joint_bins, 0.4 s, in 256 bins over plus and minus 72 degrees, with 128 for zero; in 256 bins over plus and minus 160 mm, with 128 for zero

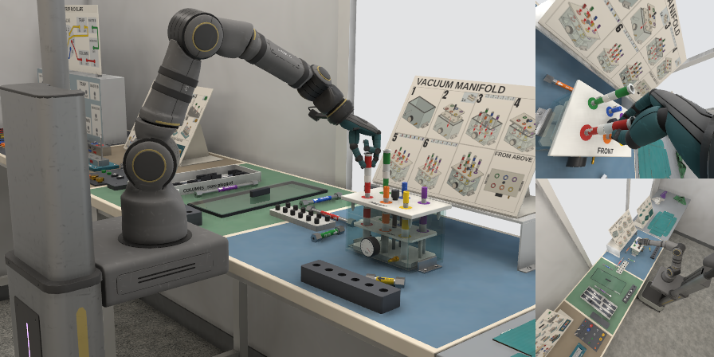R joints 37 14 30 106 -57 39 55, 518 -153 212, -6 -25 -97, 86 -50 8, 4, tips 12 28 104, 13 50 105, 6 38 53. Torso joints 584. Base. Camera -653 -1241 553, 61 76 -23, 78 -63 0

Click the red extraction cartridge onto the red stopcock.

128 127 128 127 130 129 126 9 126 117 131 127 138 131 128 128 128 128 128 128 128
